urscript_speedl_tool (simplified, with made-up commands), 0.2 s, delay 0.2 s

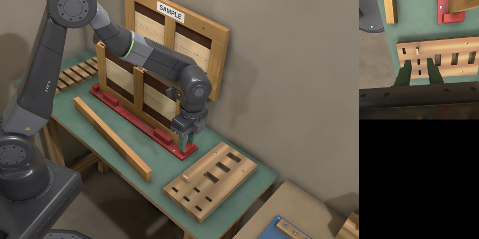R 83 787 777, -1 100 0, 68 0 74, 30. Base. Camera 973, 5 66 75, 100 -8 0

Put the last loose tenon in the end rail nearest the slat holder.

speedl(in_tool([-0.024, -0.009, 0.196, 0.00, 0.00, 0.00]), a=5)
rq_move(186)
set_base([0.000, 0.000, 0.00])
